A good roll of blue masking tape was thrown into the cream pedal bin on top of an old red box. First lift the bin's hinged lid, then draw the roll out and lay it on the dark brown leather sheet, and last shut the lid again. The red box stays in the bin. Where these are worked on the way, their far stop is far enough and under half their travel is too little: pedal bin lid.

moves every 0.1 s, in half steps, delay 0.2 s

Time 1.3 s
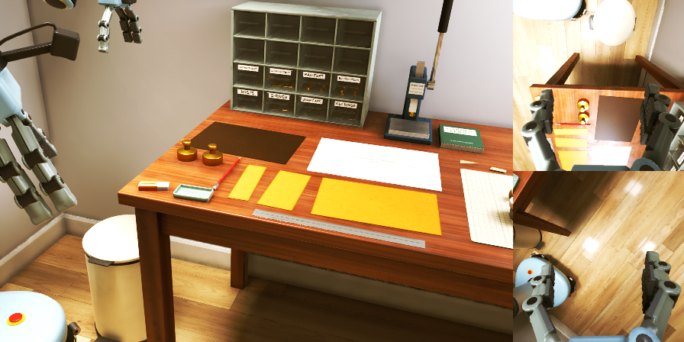C527 R445565369534592521540506408104e358543382 L420563539501600500530500596104e369537592

hold
L498506500501500496500
L494520499502502492500
L490540500501502486500
L484562498503502478500
L480580498505504468500
R498498500 L477596495506504462500
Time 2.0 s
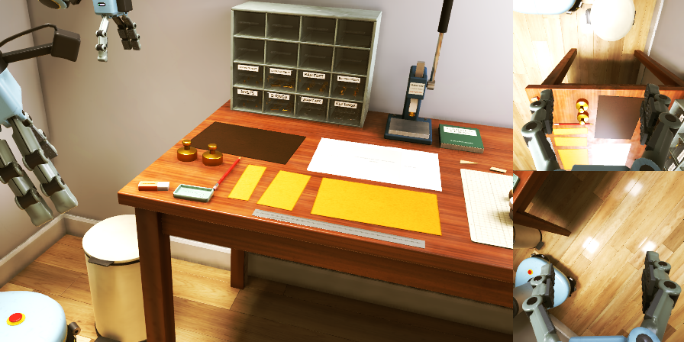C527 R445565368533592521540506408104e358543382 L419569539509600501531496595104e364537594

L472602496505504460500
L472604498507504459500
L472604498507504459500
L470602497509504461493
L466602497510504463500
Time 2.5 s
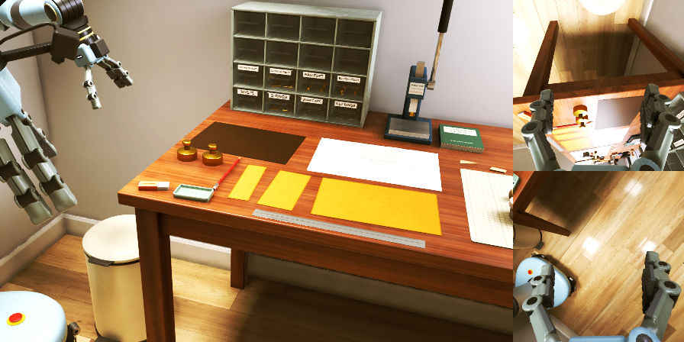C527 R445565369534592521540506408104e358543382 L413596538542591505531481593104e330550585

L462602496511504468489
L456600494511504478500
L452600493513502487494
L451600491516500493500
L447598490517498498494
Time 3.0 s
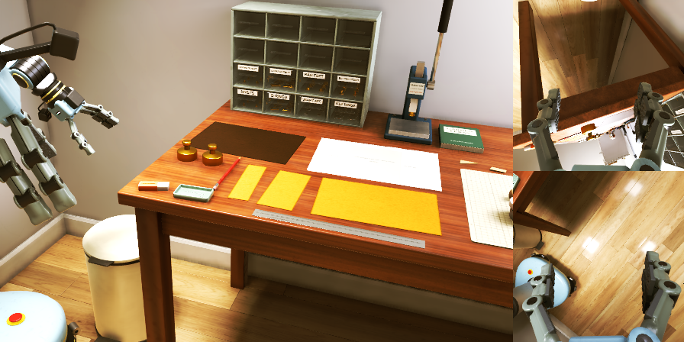C527 R445565368534592521540506408104e358543382 L404624537565575511527464589090e297554559

L445596490516496500500
L447596490516498500500
L451590491514498501500
L457578492512498501500
L466558495510500500500
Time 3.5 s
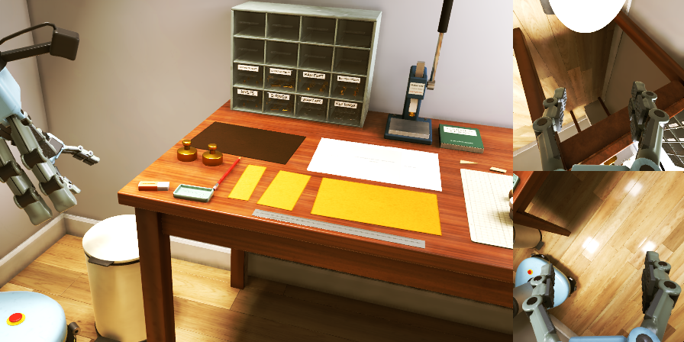C527 R445565368534592521540506408104e358543382 L390651536567571523525449583081e294557540

L479538495506500501500
L488522497504500501500
hold
hold
hold
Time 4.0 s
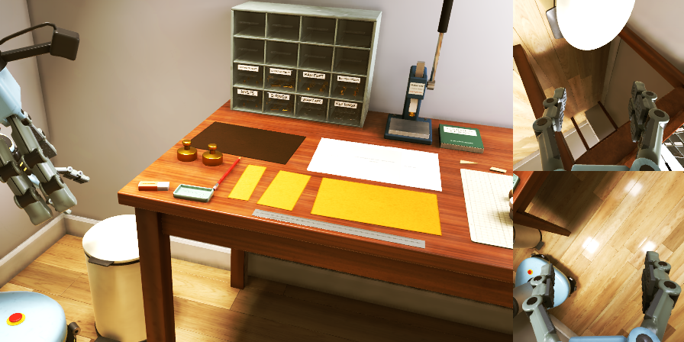C527 R445565368534592521540506408104e358543382 L383663535566569529525444579081e299560534

hold
R500500500 L500500500
R500508500e500508500 L498508500e500508500
R500520500e500520500 L498518502e500518500
R500532502e500534500 L500530502e500530500
R500542500e500542500 L500542500e504540499
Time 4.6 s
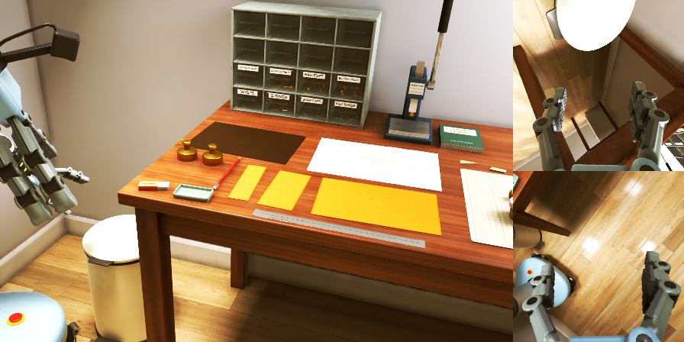C527 R445566368534592521540506408104e358544382 L383663535566569529525444579081e299561534

R498552500e498548500 L500552500e509546498
R498550500e498548500 L498550500500500502500e507544497
R500544500e500544500 L498542502e502540498
R500540500e502542498 L498540500e500538498
R500540500e502544498 L500540500e502540498
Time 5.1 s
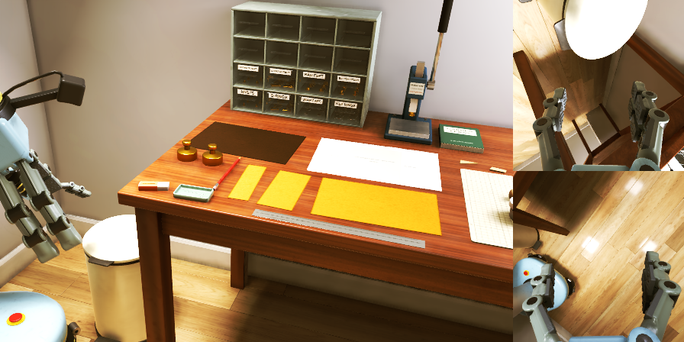C527 R445578368533592521540506408104e357555382 L383675535566570529525444579081e301571534

R500538500e502544498 L500538500e500540498
R500538500e502544498 L500538500e500538500
R500538500e502544498 L498540500e500540498
R500540500e502544498 L500540500e500540498
R500542500e502544498 L500540500e502540498
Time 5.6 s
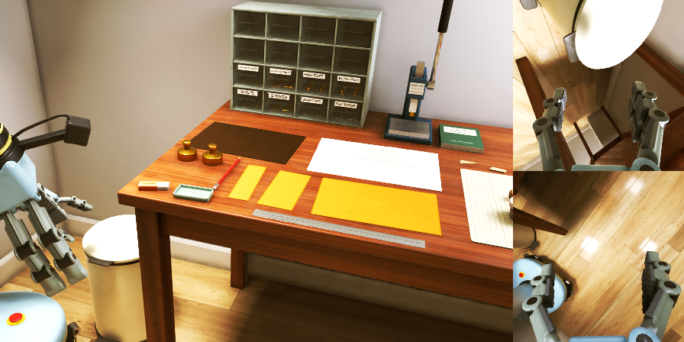C527 R445589368534592521540506408104e358567382 L383686535566570529525444579081e301582533

R498540502e502544498 L500540500e502540498
R498538502e502544498 L500538500e502538498
R500536500e503542497 L502538500e502538498
R500534500e505542497 L502536500e500538498
R500528500e507542495 L500528500e494534499
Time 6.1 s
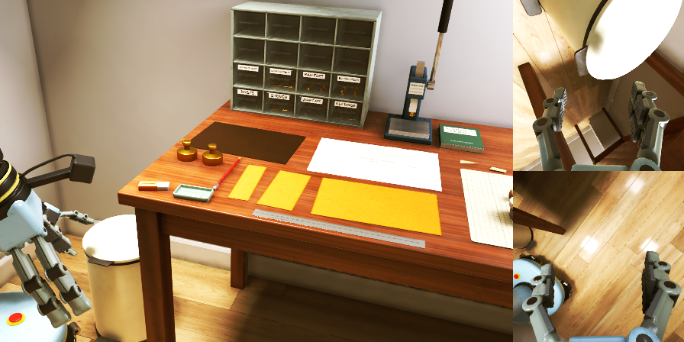C527 R445600369533592521540506408104e358579382 L383697535566570529525444579081e301593533

R500514500e505528495 L500516500e492522498
R500502500 L502506500500500498500
L502500500
hold
hold
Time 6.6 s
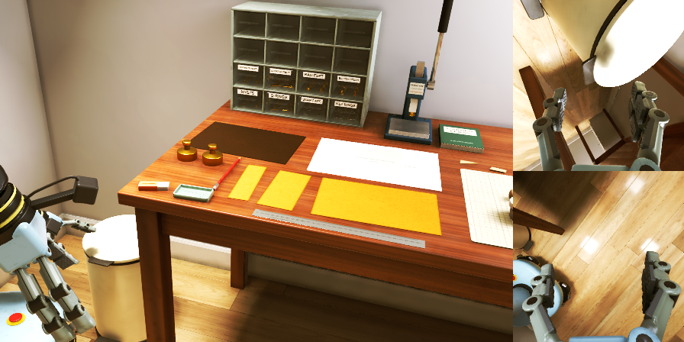C527 R445606368534592521540506408104e359588381 L383703535566570529525444579081e301600533

hold
L503508503506498499500
L511514505513498499500
L521522507521498497500
L526528510528496496500
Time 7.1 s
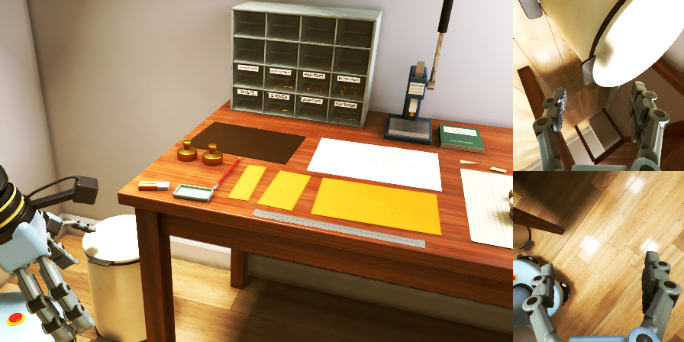C527 R445606369534592521540506408104e359588381 L384704535566569530524442578081e302600533

L530530511525496497500
L532530513521498498500
L527520516513498499500
L521508515
L513492515
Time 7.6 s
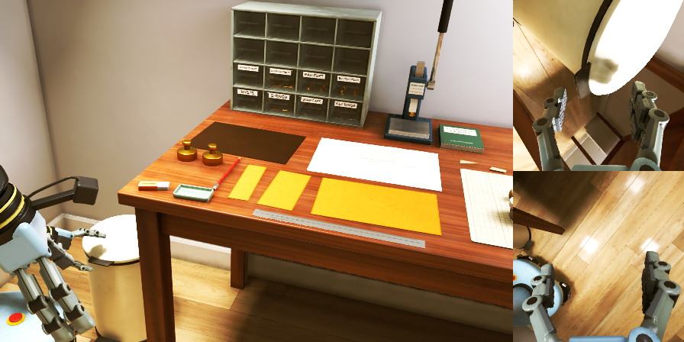C527 R445606368534592521540506408104e359588381 L391711538567558546520426565081e319608527

L510476512
L505458513499498504500
L505442515499496504488
L505428522498492508500
L506418528500488510478
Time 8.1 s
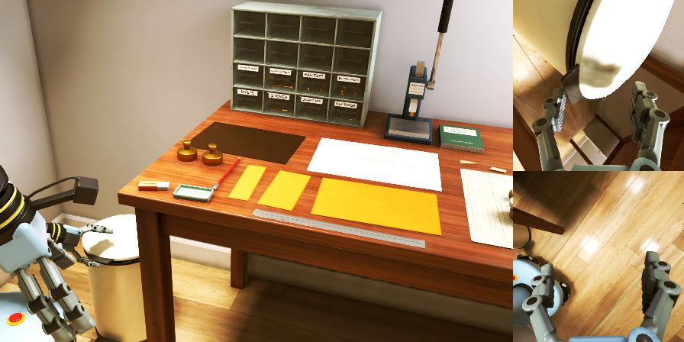C527 R445606368534592521540506408104e359588381 L395708541566559547520426564082e317607529

L509410535502482517500
L509408541503478521488
L512410546503476525500
L513412552502474527492
L517416561500476527500
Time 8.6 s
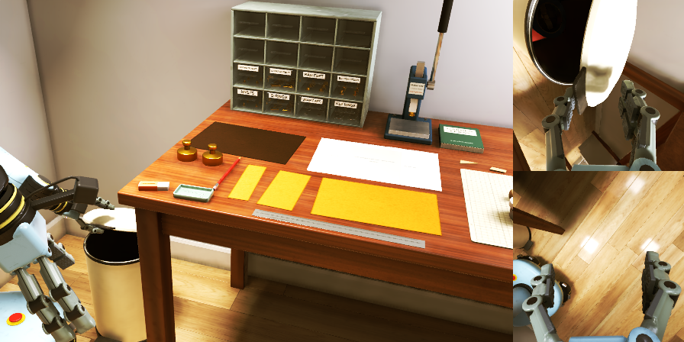C527 R445606369534592521540506409104e359588381 L396685548551567554521430568054e304601536

L520422568501478525500
L522430577500484520500
L526438584497488514500
L527446590496494507500
L529454592495498503500
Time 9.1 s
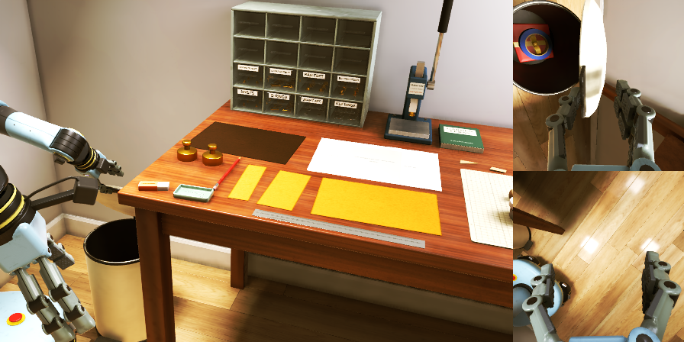C527 R445606368534592521540506408104e359588381 L401664565523576560523435573046e315601557

L527462592495498503500
L528470588495498503500
L525478581496498501500
L521484572496500501500
L518490559
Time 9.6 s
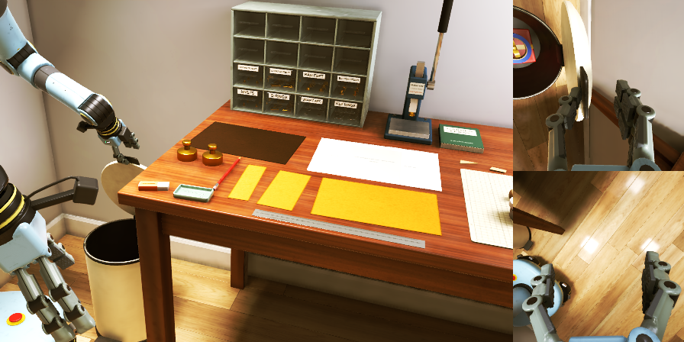C527 R445606369534592521540506408104e359588381 L408653588518580557524441577046e334580594

L514494548498500502500
L510496539
L508498528498500502500
L506500520
L504498511
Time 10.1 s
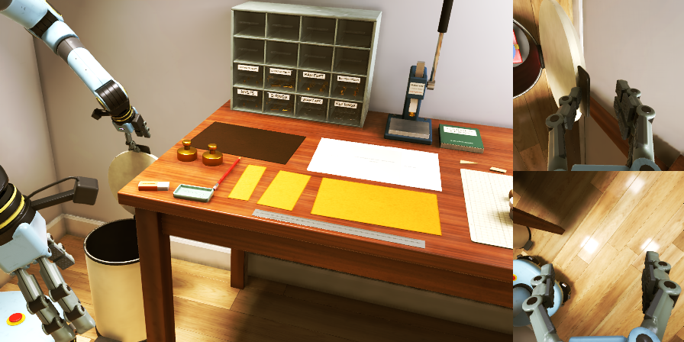C527 R445606369534592521540506408104e359588381 L413650603517582554524443579046e347560608

hold
L500500502
L500500500
hold
hold
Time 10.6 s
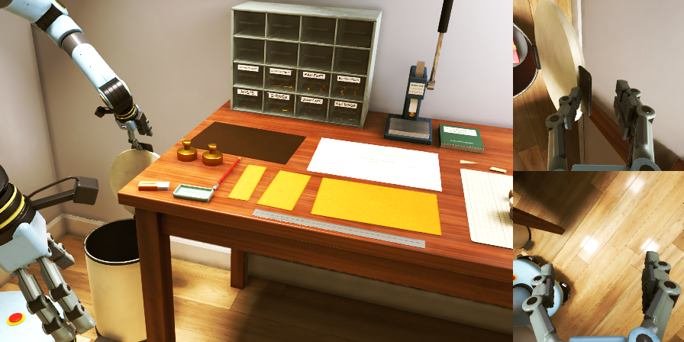C527 R445606369534592521540506408104e359588381 L414650606516583554525444579046e350556609

hold
L499494496
L496488489
L491484475498504502500
L485482458497508505500
L479486436495514511500
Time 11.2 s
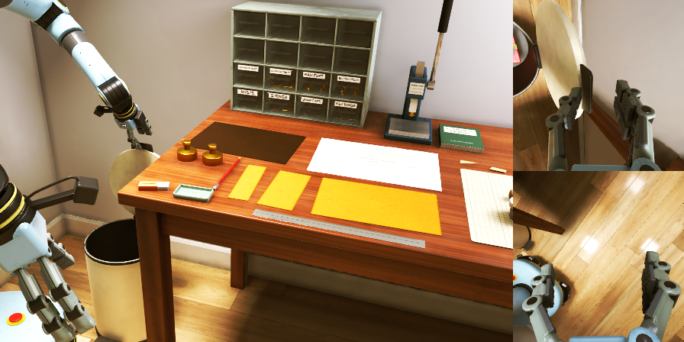C527 R445606369534592521540506408104e359588381 L413649604516583553525444579046e351555610

L475496421492520517503
L473518418491526521500
L472542424489530522500
L471566436487534524500
L472584449486536526500
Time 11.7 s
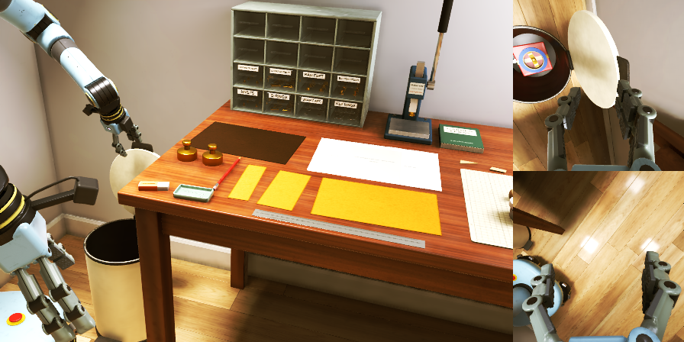C527 R445606369533592521540506408104e359588381 L407650585513588546546454576049e344563606

L472598459486538526500
L473604463486540526500
L473604465486540526503
L473604465486538528500
L472602467486538526500
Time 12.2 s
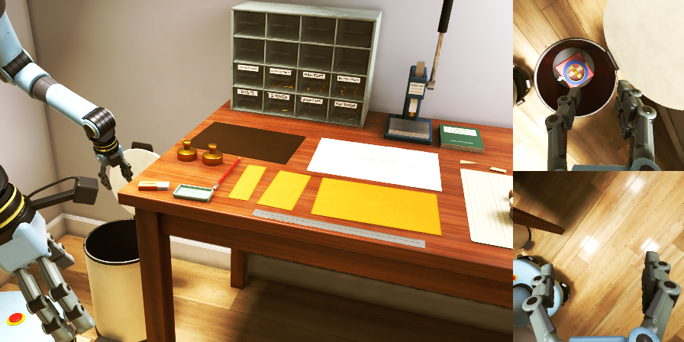C527 R445606369534592521540506408104e359588381 L400674574504595532578477558049e330588586

L474602468487536524500
L477602472487532522500
L482602478490526516500
L487592485494518509500
L492576490497510505500
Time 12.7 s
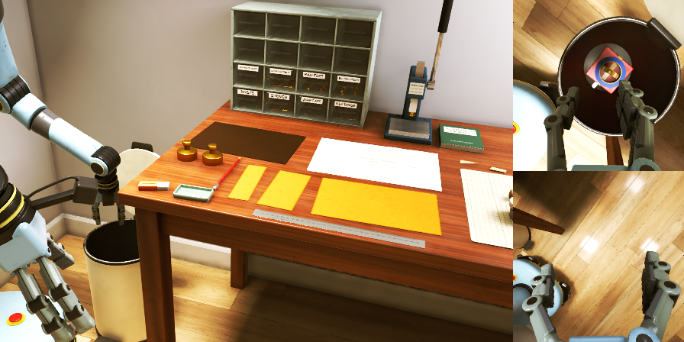C527 R445606369534592521540506408104e359588381 L393703566490597521595503530052e333602566

L497554495
L500534498
L500516500
hold
hold
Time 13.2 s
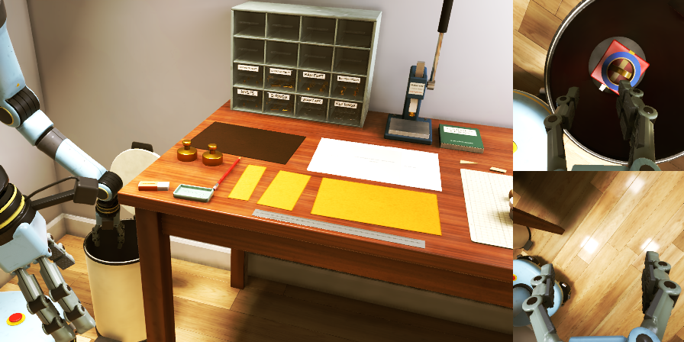C527 R445606369534592521540506408104e359588381 L392720565487597520597508524052e343608555

hold
hold
R500508500e500508500 L498508502e500508500
R500522500e500524498 L498520502e500520502
R498536500e500540498 L498534500e500534502
R498546500e500548498 L498544500e502542498
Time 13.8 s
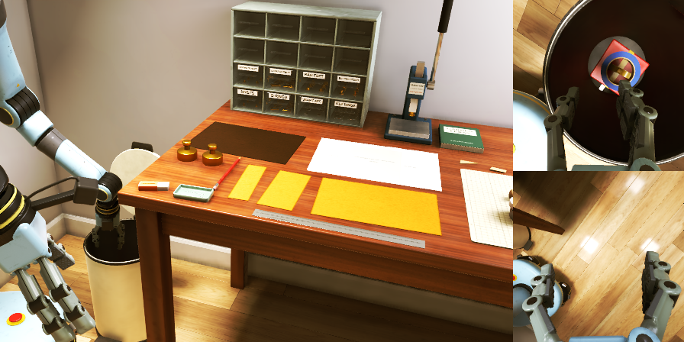C527 R445607368534592521540506408104e359588381 L392721565488597520597507524052e343608554

R500556500e500550500 L498552502e510544494
R500550500e500548498 L498548502500500502500e509542496
R500542500e503546497 L500540500e502540500
R500538500500500500500e505544497 L500538500e498540502
R498538500e505544497 L500540500e498540502
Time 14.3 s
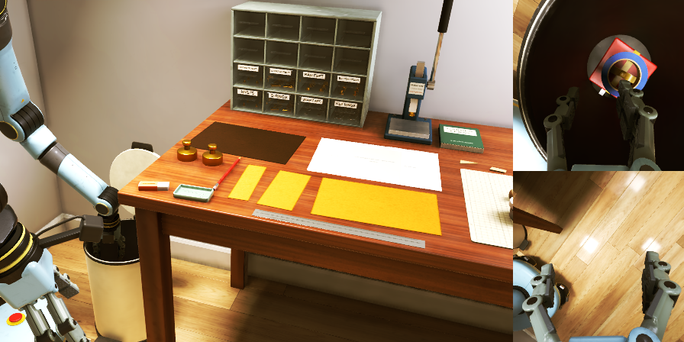C527 R445620369533592521540506409104e358601381 L391733565487597520597508524052e345619554

R498540500e503546497 L500542500e500540500
R500540500e503546497 L500540500e500540502
R500540500e505546497 L500538500e498540502
R500538500e503546497 L502538500e500540502
R500536500e505546495 L502540500e500540502
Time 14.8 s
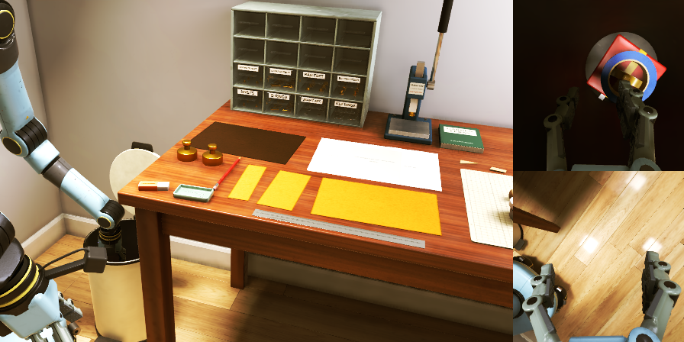C527 R445631369533592521540506409104e359613380 L391744565487597520597508524052e345630554

R500532500e508546493 L502536498500500498500e495540505
R500522500e508540493 L504524499e490534508
R500506500 L504510501e494518507
hold
L500500500
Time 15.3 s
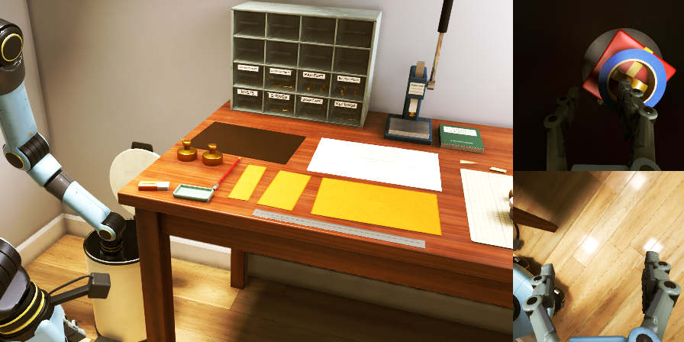C527 R445640368533592521540506409104e360626378 L392754565487597520597508524052e344640555

R500504500500500500500
hold
hold
L502504502
L503510507
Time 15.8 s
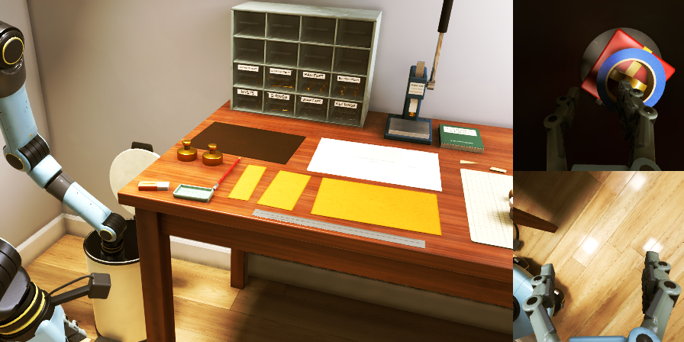C527 R445640368534592521540506409104e361626378 L392754565487597520597507524052e344641555

L504518509500502498500
L505524507
L503528503
L502528502
L500526500
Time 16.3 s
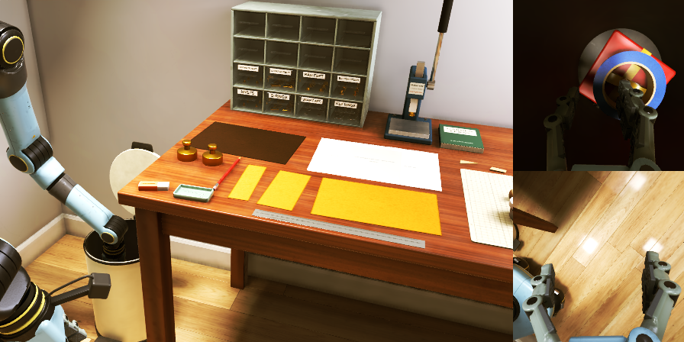C527 R445640368534592521540506409104e361626378 L393758566488597520597507524052e348642554

L500522498
L500518498
L500512500
hold
hold
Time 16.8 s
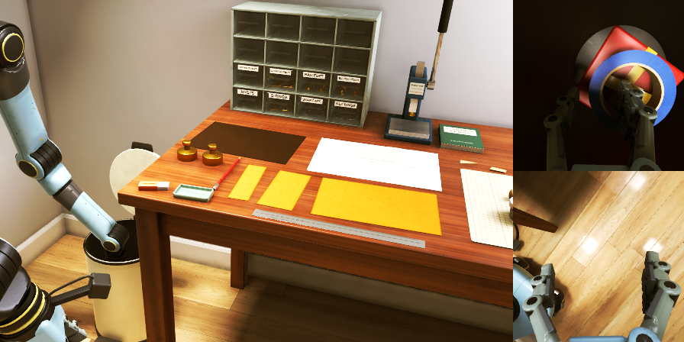C527 R445640368534592521540506408104e361626378 L393764567488597521597507524052e355643549

L498500500498500500460
L498500500498500500460
L500500502500500500460
L500500500500500500460
hold
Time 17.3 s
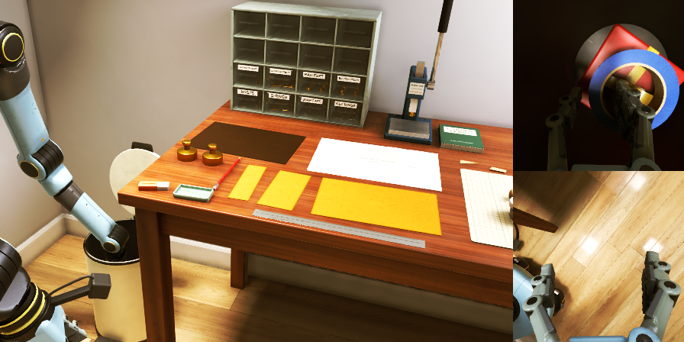C527 R445640368534592521540506409104e361626378 L393765566489597520597507524040e356643549

hold
hold
L500494502
L500488502
L502474502
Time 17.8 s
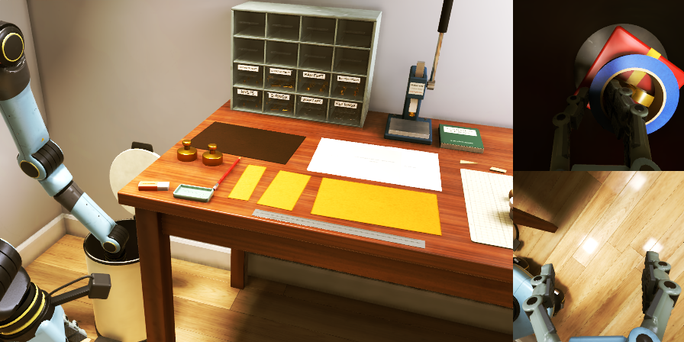C527 R445640368534592521540506409104e361626378 L393765566489597520597506524024e356643549

L502458502
L500444502
L498436502
L500446502
L500464500
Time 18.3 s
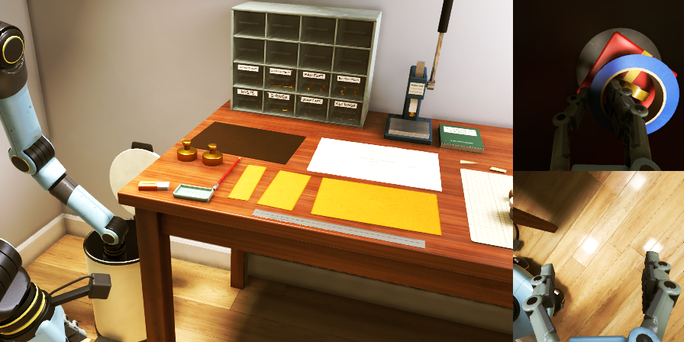C527 R445640368534592521540506409104e361626378 L393756567489597520597506523024e347641555

L502480500
hold
hold
hold
R498492500e498494502 L500494500e498494498
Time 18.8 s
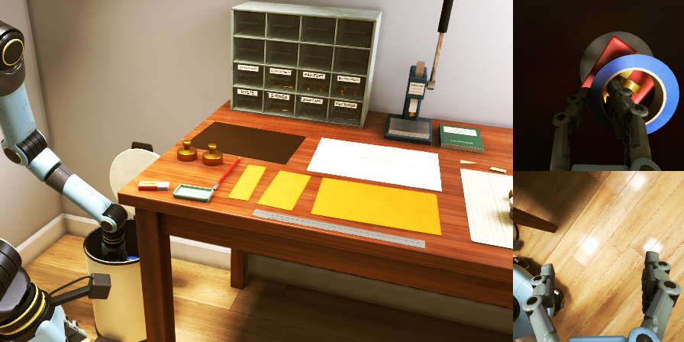C527 R445640368534592521540506409104e361626378 L393748567488597520597507523023e341638560

R500480500e498480502 L502482498502500498500e498484498
R500466500e499466504 L502470498e498472498
R500456500e499456504 L502458498e498464500
R500446502500500498500e500450502 L502448500e495458505
R498446502e500450502 L502446500e492456507
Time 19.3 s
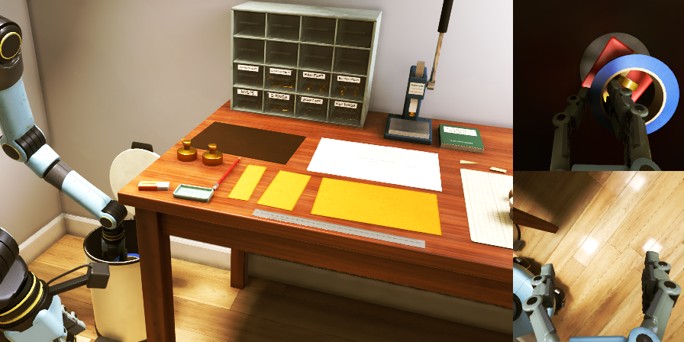C527 R445634368534592521540506408104e361622378 L394743566489597520597506523023e341635560

R498454500e499452504 L500454500498500500500e495458503
R500458500e499452506 L500460500e498460500
R500458500e499452506 L500460500e498460498
R498458500e497454505 L498458500e497460497
R498460500e497454505 L498458500e496460499
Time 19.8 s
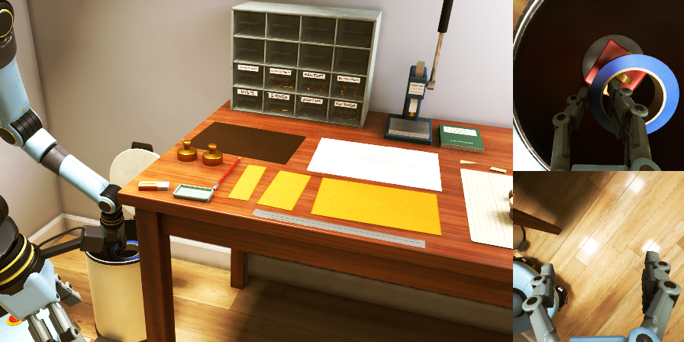C527 R445621369534592521540506409104e360609379 L394730566489597520597506523023e340624561

R500460500e499454506 L498458500e498460500
R500462500e499454506 L500460500e498460498
R498460500e499454506 L500458502e498460498
R498458500e499454504 L500456502e498460500
R500458500e499454504 L498458502e498460500
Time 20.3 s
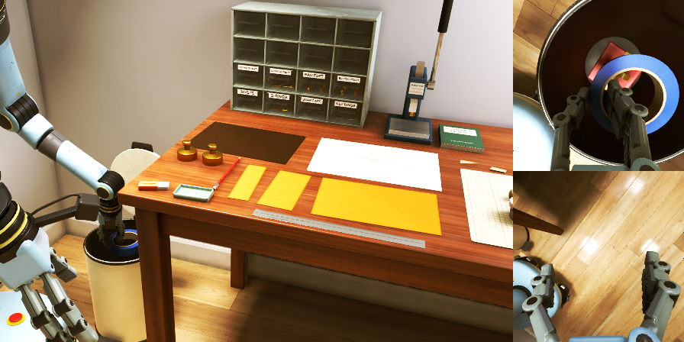C527 R445610368534592521540506409104e360596380 L394719566489597520597506523023e339613560

R500464500500500502500e499456506 L496462499e501462496
R498472500e497458505 L496470499502500500500e504464491
R498484500e495472505 L498480502e506474491
hold
R500500502
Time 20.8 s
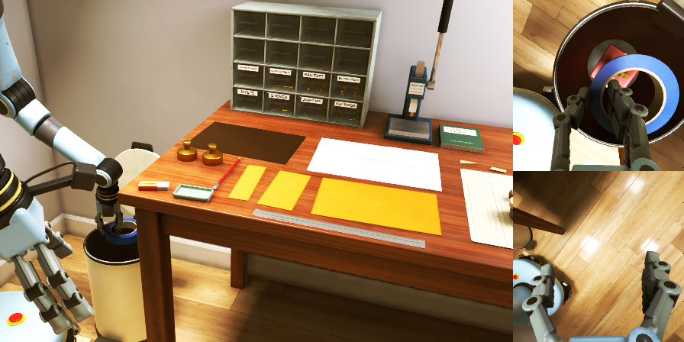C527 R445601368534592521540506409104e359583381 L393709566489597520597506523023e339603559

hold
L500498500
hold
L500494500
L500480500
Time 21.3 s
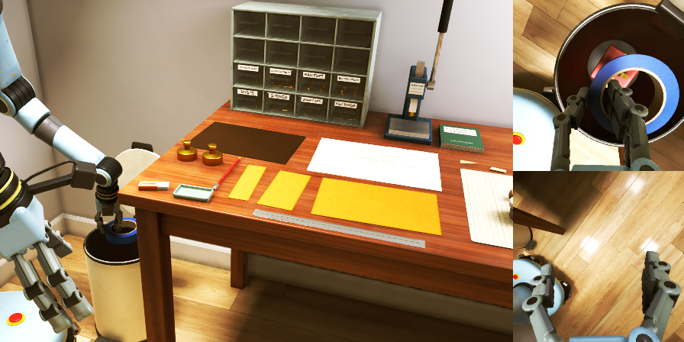C527 R445601369533592521540506409104e359582381 L393709567489597521597506523023e339601559

L504462501
L508442502502502498500
L516424502505506495500
L524408501506510491500
L532398503508512490500
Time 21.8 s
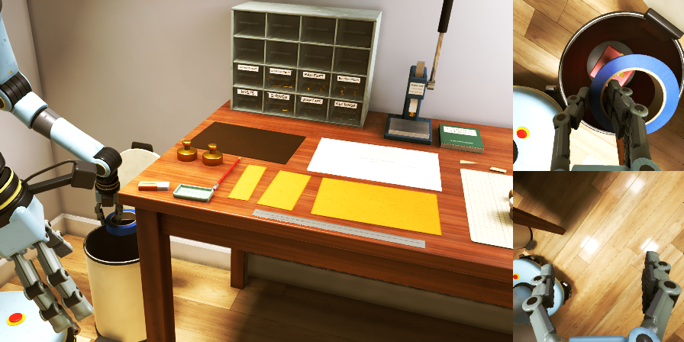C527 R445601369533592521540506409104e359582381 L394699566491597522597505522023e336599563

L538394502511514488500
L543394501513514487500
L545394500513516487500
L547394500513516487500
L545394500514516485500
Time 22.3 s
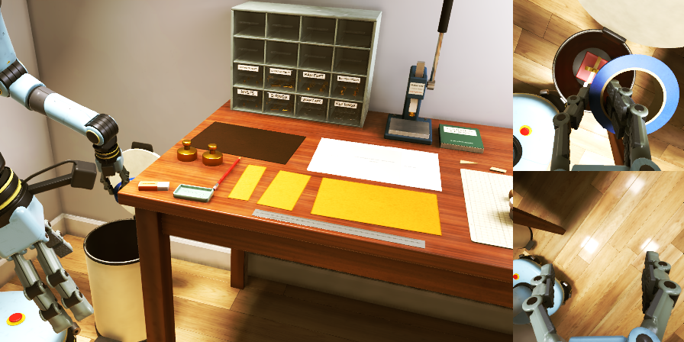C527 R445601369533592521540506409104e359582381 L404671566505595531599492509023e330593574

L545396500514516485500
L545394500513516487500
L547394500511516486500
L547394500512516484500
L548394498514516485500
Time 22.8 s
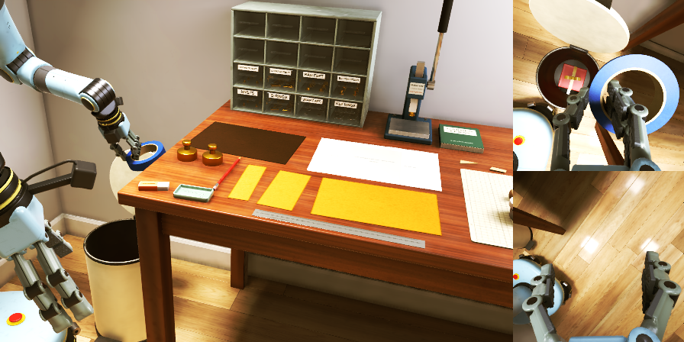C527 R445601369533592521540506409104e359582381 L416643565523589539597479492023e335587584

L552398497513516487500
L559404495511516488500
L570416491508518490500
L581428487508518493500
L589438485507516495500
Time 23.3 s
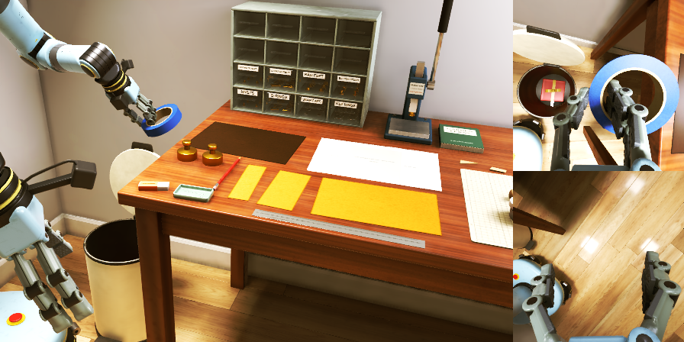C527 R445601369533592521540506409104e359582381 L430616563539581543592469475023e348579593

L597446480505516497500
L599452477502518498500
L598464473499518504500
L595480468493516513500
L595498460489514522500
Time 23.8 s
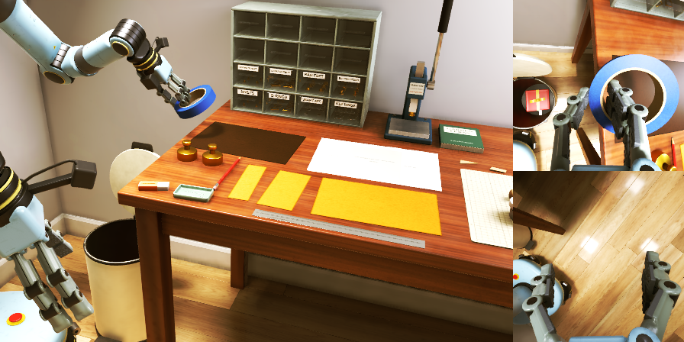C527 R445601369534592521540506409104e359582381 L455601559546579539586469460023e367585581

L592514455483512531500
L584526453482508535500
L573534459484506533500
L558536468489502530500
L542536479496500526500
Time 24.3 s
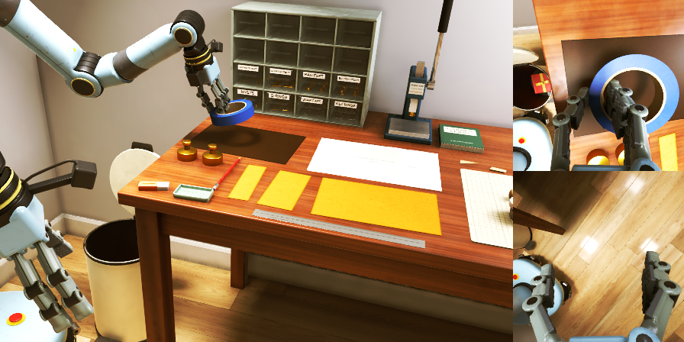C527 R445601369534592521540506408104e359582381 L479604549525594524588488454023e393586556

L527530488502498519500
L516522493504498511500
L509514496501498506500
hold
hold
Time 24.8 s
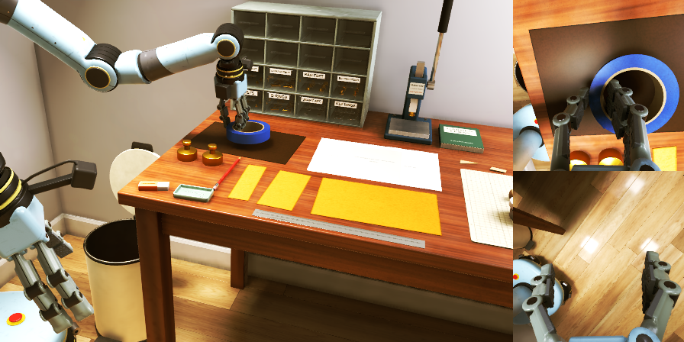C527 R445601369533592521540506409104e359582381 L489612545506597522589505455023e408576541

hold
hold
hold
L498504502
L498508500
L500508500
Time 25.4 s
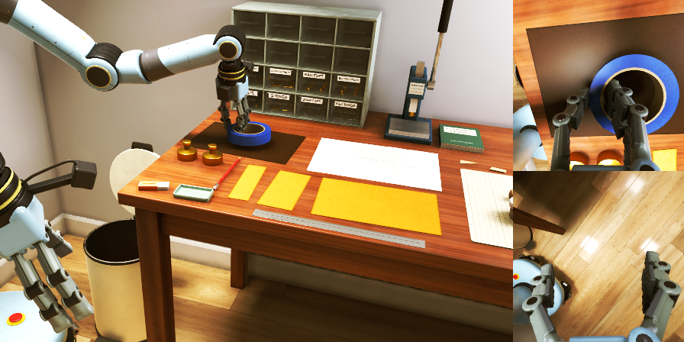C527 R445601369533592521540506409104e359582381 L489613545505597522590505456023e409576540

L500508500
L500508500
L498508500
L498508500
L500498500
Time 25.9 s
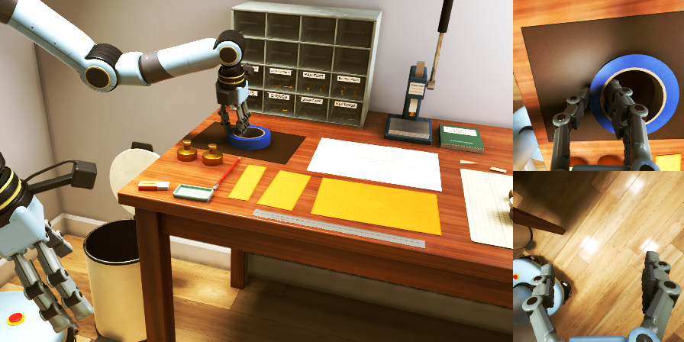C527 R445601369533592521540506409104e359582381 L489616545505597522590505456023e408576540

hold
hold
L498498500
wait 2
L500496500500500500525
L500494500
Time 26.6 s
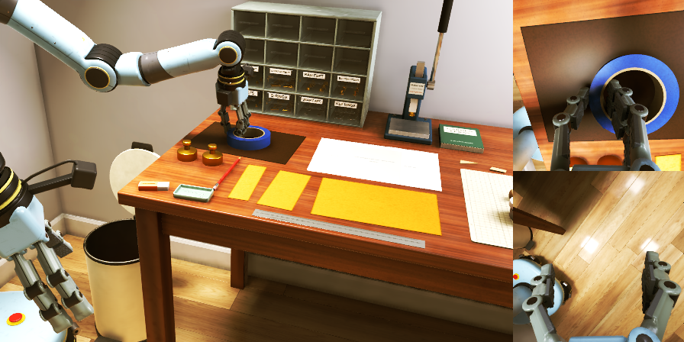C527 R445601369533592521540506409104e359582381 L489616545505597522590505456023e408576540

L498494500
hold
hold
hold
hold
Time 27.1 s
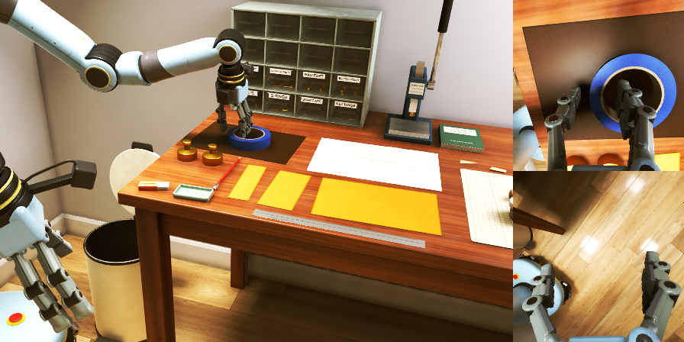C527 R445601369533592521540506409104e359582381 L489615545505597522590505456049e408576540

hold
L500492500
L500484502
L495472503501500496500
L488462508500500492500
L476458517497498485500
L461458528497494479500
L447466537496486470500
